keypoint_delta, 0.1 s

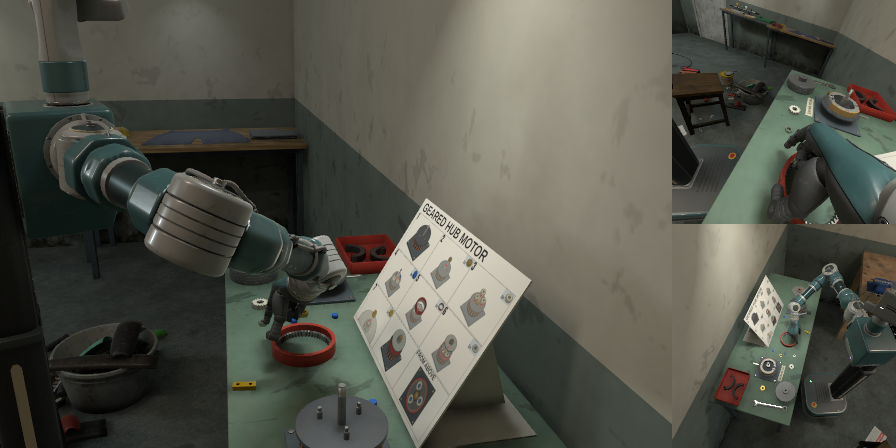R -124 530 950, -37 93 -5, -13 0 99, 38, tips 16 15 111, 15 94 126, 6 44 73, -10 40 66, -22 39 59. Base. Camera 585, 0 32 95, 100 -1 0

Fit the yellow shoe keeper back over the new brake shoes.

R496509468493498506498499493t500502496i500490490m500500500r500500500l501500501 B500500500
